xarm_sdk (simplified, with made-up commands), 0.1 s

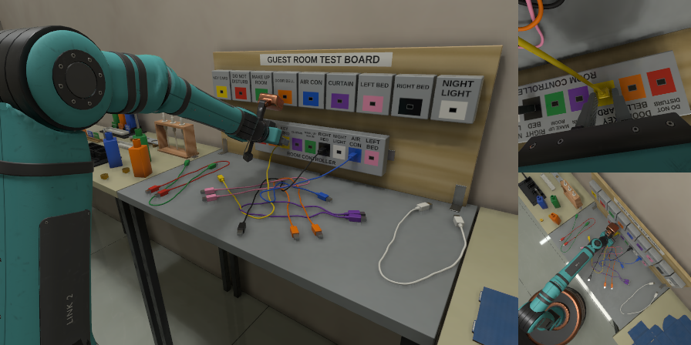R 809 457 113, 83 29 -47, -33 94 0, 27. Camera 208 -393 446, 47 79 -39, 85 -53 -5
arm.set_servo_cartesian([808.9, 457.0, 113.5, -179.9, 61.7, -160.5])
arm.set_gripper_position(207)

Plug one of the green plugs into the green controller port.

arm.set_servo_cartesian([804.6, 456.1, 117.6, -180.0, 61.6, -160.6])
